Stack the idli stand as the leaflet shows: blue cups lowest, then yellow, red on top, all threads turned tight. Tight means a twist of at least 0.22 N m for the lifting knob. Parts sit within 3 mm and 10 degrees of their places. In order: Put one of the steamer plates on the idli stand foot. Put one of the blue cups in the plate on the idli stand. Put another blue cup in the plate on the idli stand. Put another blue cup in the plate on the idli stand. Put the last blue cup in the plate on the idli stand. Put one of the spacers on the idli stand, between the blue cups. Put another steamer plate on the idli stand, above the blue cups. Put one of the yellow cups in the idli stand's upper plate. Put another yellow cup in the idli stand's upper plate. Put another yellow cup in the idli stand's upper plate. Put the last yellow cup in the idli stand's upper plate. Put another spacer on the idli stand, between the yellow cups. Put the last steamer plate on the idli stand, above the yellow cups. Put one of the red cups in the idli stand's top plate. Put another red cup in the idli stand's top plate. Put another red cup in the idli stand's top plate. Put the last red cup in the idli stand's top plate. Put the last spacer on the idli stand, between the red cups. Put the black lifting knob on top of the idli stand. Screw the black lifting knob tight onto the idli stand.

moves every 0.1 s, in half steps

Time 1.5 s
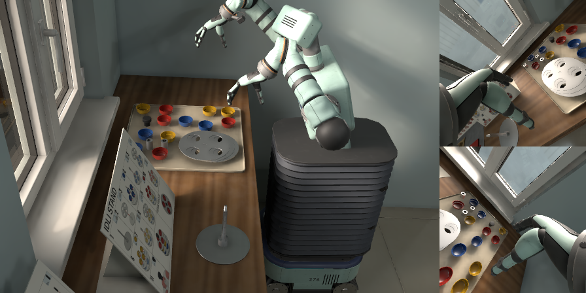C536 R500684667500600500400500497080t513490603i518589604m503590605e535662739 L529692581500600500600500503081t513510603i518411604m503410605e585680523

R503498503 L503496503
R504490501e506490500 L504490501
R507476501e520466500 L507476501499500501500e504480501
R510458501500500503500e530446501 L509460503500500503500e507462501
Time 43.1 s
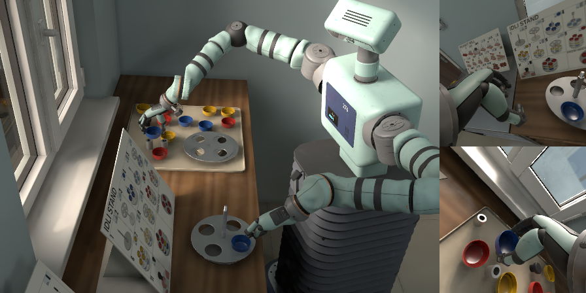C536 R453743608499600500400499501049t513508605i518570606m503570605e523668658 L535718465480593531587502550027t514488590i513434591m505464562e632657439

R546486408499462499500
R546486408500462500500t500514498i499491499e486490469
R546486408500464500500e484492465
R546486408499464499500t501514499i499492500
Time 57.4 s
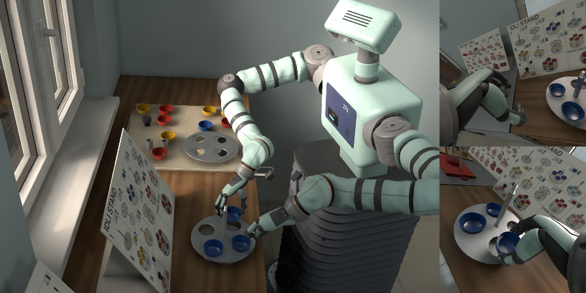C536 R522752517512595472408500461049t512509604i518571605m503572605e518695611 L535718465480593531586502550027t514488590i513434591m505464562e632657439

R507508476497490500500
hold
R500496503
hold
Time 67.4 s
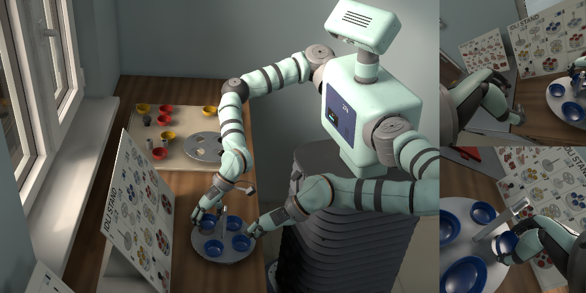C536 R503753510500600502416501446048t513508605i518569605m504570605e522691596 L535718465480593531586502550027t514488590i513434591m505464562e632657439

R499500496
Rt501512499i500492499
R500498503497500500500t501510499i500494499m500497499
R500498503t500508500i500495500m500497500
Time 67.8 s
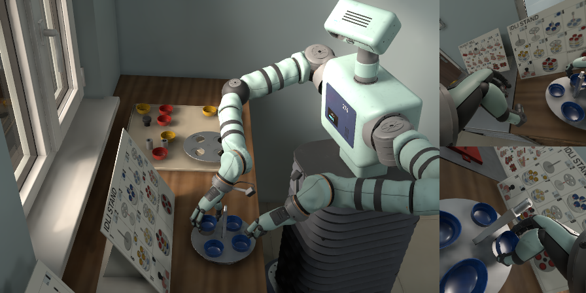C536 R503753509500600501417500445049t513508604i518569605m503570605e522692595 L535718465480593531587502550027t514488590i513434591m505464562e632657439

Rt500507500
Ri500496500
Rt500509499i500494499
Rt500512499i499493499m501496499
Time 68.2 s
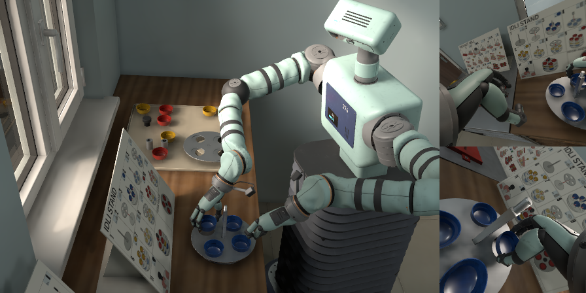C536 R503753509500600500417500445049t513508605i518569605m503570605e522692595 L535718465480593531586502550027t514488590i513434591m505464562e632657439

Rt500513499i499492499
R501496504t500512499i499493500
Rt500510500i500494500
Rm500497500
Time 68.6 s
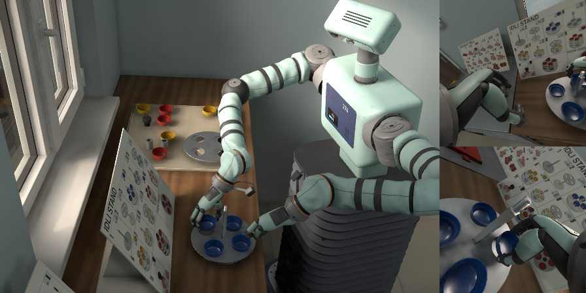C536 R503753509500600500417500445049t513508605i518569605m504570605e522692596 L535718465480593531587502550027t514488590i513434591m505464562e632657439

Rt501509500
Rt501510499
Rt501513498i499492499m500495499
R501500501501500501500t501514498
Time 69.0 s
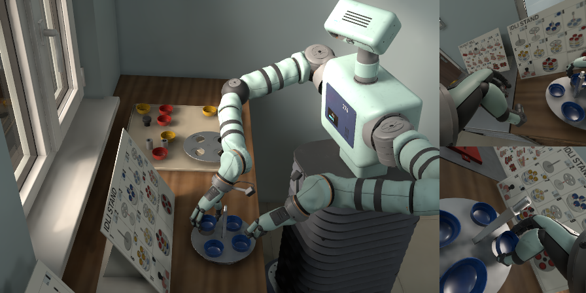C536 R503753509500600501417500445048t513508604i518569605m503570605e522692596 L535718465480593531587502550027t514488590i513434591m505464562e632657439

R501508499t501513499
R501514499500500503500t500511500i500493500m500496500
R501516501500500503500t500508500i500495500m500497500
R501512501t500504500i500497500m500499500
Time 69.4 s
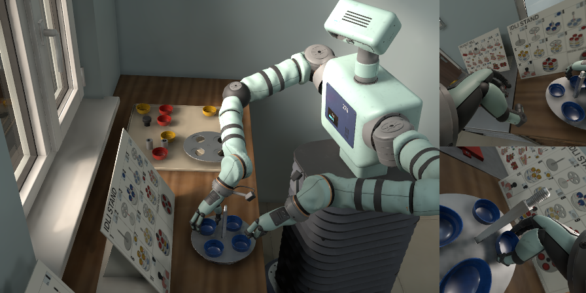C536 R503757509499600501417500445049t513508605i518569605m503570605e523694594 L535718465480593531587502550027t514488590i513434591m505464562e632657439

R501506501t500500499i499500500m500500499
Rt500499500i500501500m500501500
R501498504t500499500i500502500m500502500
Rt500499500i500502500m500502500
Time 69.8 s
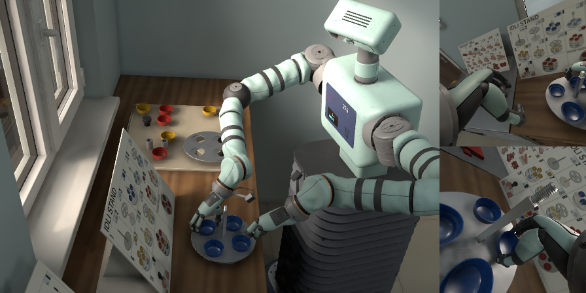C536 R503758509498600501417499445052t513506604i518571605m503572605e523695594 L535718465480593531587502550027t514488590i513434591m505464562e632657439

Rt500498500i500503500m500503500
R501488501t500495500i500506500m500505500
R501472501
R499462516497504500500t500506500i500494500m500493500
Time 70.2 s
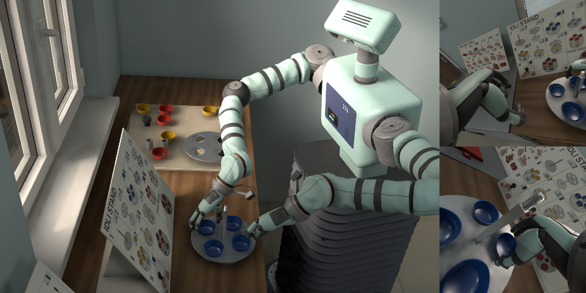C536 R503755509498600501417499445061t513502604i518576606m503576605e523693594 L535718465480593531587502550027t514488590i513434591m505464562e632657439

R492464537492514500500t500513500i500489500m500488500
R482472564487520499500e478486560
R474484589487522499500t500503500i500500499m500499500e477490584
R470492605487524499500t500506499i500497499m500498499e482498598
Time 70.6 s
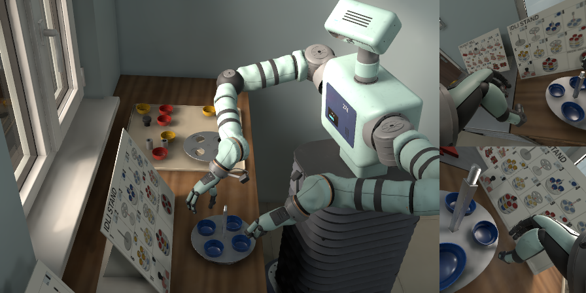C536 R498750524498600492409495458041t513513605i518567605m503566605e518690608 L535718465480593531587502550027t514488590i513434591m505464562e632657439

R468496609484528499500t500502500i500498500m500499500e490506602
R468498609482530499500t500503500i500495500m500497500e498506605
R470500611483530497500t499500500i500499500
R466498609483530497500t500503500i500498500
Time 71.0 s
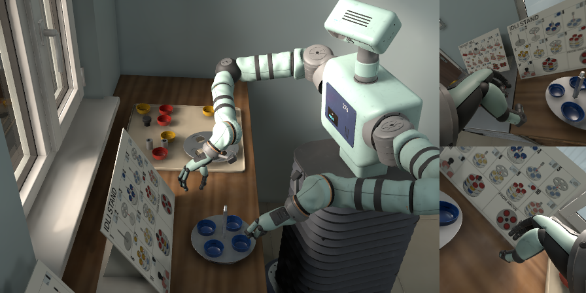C536 R490750547497598479402492480035t513516604i517563605m503564605e517691631 L535718465480593531587502550027t514488590i513434591m505464562e632657439

R457498606483530500500t500499500i500501500
R449500601483532500500e520498579
R441500594482532499500i500501500e520494568
R430498585482532499500e520498554
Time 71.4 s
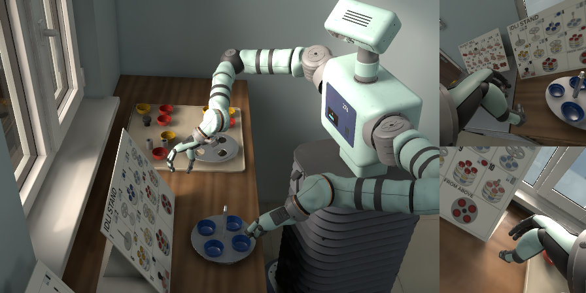C536 R477750568491594467400492505036t513515604i517564605m503564605e521691650 L535718465480593531587502550027t514488590i513434591m505464562e632657439

R420498576482530499500e514500537
R414498570483530500500e510502521
R413498566482530502500e506504511
R411498562483528500500
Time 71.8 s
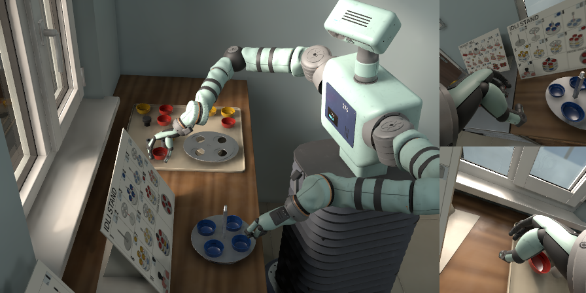C536 R457750582483589457404496528036t513515604i517564605m503564605e523691656 L535718465480593531587502550027t514488590i513434591m505464562e632657439

R411500559486526500500
R423506553487524502500
R441514540487522502500
R465512524490516502500
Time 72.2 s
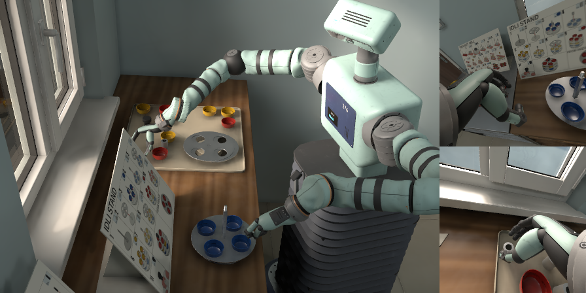C536 R441752592476585452410500544036t513515604i517564605m503564605e523694654 L535718465480593531587502550027t514488590i513434591m505464562e632657439

R489506509496508501500
hold
hold
hold
hold
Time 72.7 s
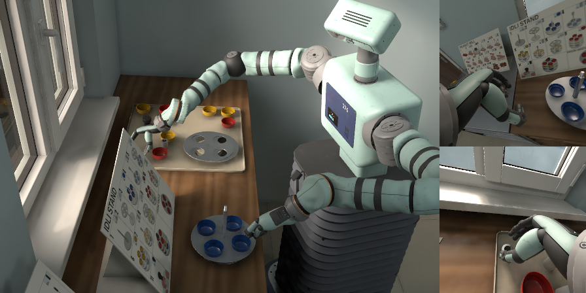C536 R440753592475584452411500546036t513515604i517564605m503564605e523695653 L535718465480593531587502550027t514488590i513434591m505464562e632657439

hold
hold
R501496499
hold
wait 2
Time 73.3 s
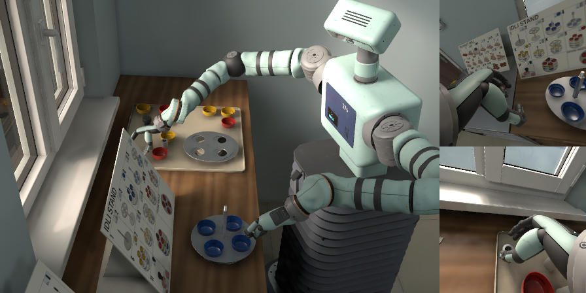C536 R440753592475584452411500546036t513515604i517564605m503564605e523695653 L535718465480593531587502550027t514488590i513434591m505464562e632657439

R503512503
R503524503
R503526500
R501524501t500503500i500498500m500497500
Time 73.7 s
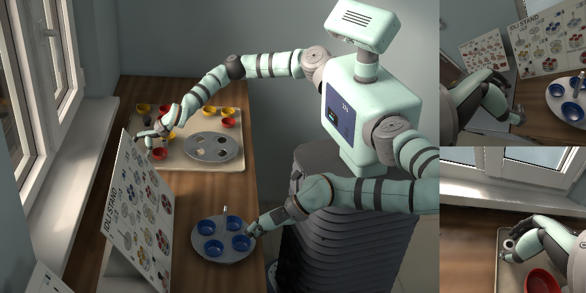C536 R440758592475584452411500546036t513515604i517564605m503563605e523698652 L535718465480593531586502550027t514488590i513434591m505464562e632657439

R501514501t500508500i500492500m500492500
R503504500t500511500i500489500m500489500
Rt500503500i500498500m500499500
Ri500499500m500499500
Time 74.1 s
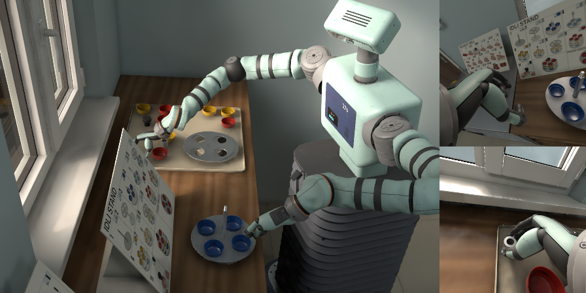C536 R440760592475584452411500546021t513522605i517556605m503556606e523699651 L535718465480593531587502550027t514488590i513434591m505464562e632657439

Ri500496500
Rt500504499i500496499m500496499
Rt500509498i500494499m501495499
Rt499500500i501500500m500496500
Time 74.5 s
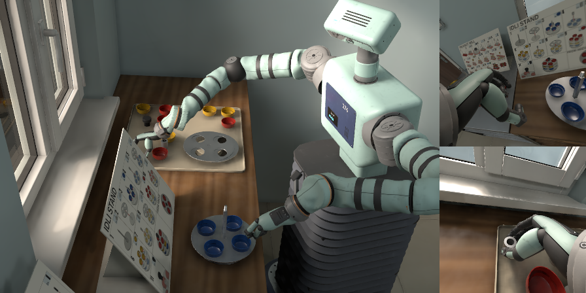C536 R440760592475584452411500546019t513522604i518554605m503555605e523699651 L535718465480593531587502550027t514488590i513434591m505464562e632657439

R501492501t500502500i500498500m500499500
R504486501t501506499i500495499m500498499e497488500
R510468496t501511497i499494498m500497498
R518450484500496500500
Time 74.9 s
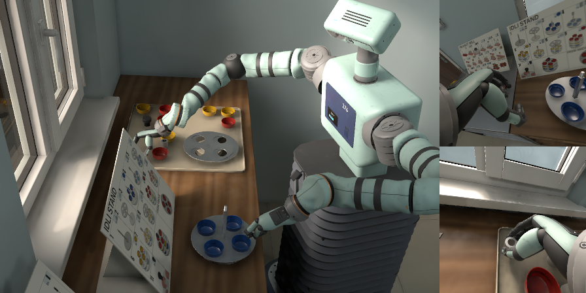C536 R441755591475584452411500546017t513524604i518552605m503555605e523697652 L535718465480593531587502550027t514488590i513434591m505464562e632657439

R538444467500488500500t501510498i500494499m500496499
R559446449501480499500m501495499
R569454439503478500500
R574464433503478500500i499494498e494482497
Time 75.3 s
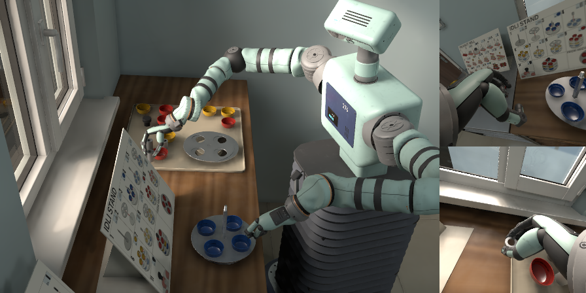C536 R454745579481585450406499533016t513524604i518551605m504554606e523692656 L535718465480593531587502550027t514488590i513434591m505464562e632657439

R576468429503478500500e493484490
R576470429501476499500e491488486
R577470430503476497500
R577470430504476499500
